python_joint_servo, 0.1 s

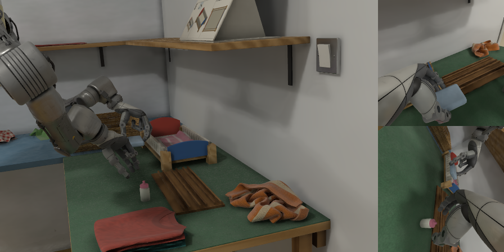R joints 28 71 -89 123 -26 -41 52, 446 -265 104, 42 -26 -87, 52 86 0, 55, tips 13 15 134, 26 87 136, 7 87 135, -11 43 71. L joints 20 20 -54 113 4 -72 69, 526 -23 142, -3 -34 -94, -100 9 0, 51, tips 12 -8 134, 26 -75 136, 7 -75 135, -11 -47 60. Torso joints 847. Base. Camera 253 -1503 517, 30 93 -22, 95 -32 -7
right.servo_j([0.496, 1.242, -1.555, 2.147, -0.457, -0.707, 0.900])
right.gripper.move(0.055)
right.move_thumb(0.013, 0.015, 0.134)
right.move_index(0.026, 0.087, 0.136)
right.move_middle(0.007, 0.087, 0.135)
right.move_ring(-0.011, 0.043, 0.071)
left.servo_j([0.355, 0.345, -0.943, 1.976, 0.071, -1.263, 1.201])
left.gripper.move(0.051)
left.move_thumb(0.012, -0.008, 0.134)
left.move_index(0.026, -0.075, 0.136)
left.move_middle(0.007, -0.075, 0.135)
left.move_ring(-0.011, -0.047, 0.060)
torso.move(0.847)
base.move(0.000, 0.000, 0.000)

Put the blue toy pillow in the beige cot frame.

right.move_index(0.025, 0.086, 0.136)
right.move_ring(-0.011, 0.044, 0.071)
left.servo_j([0.324, 0.321, -0.890, 1.953, -0.021, -1.314, 1.288])
left.gripper.move(0.036)
left.move_thumb(0.012, -0.021, 0.133)
left.move_index(0.024, -0.068, 0.134)
left.move_middle(0.007, -0.068, 0.134)
left.move_ring(-0.011, -0.046, 0.060)
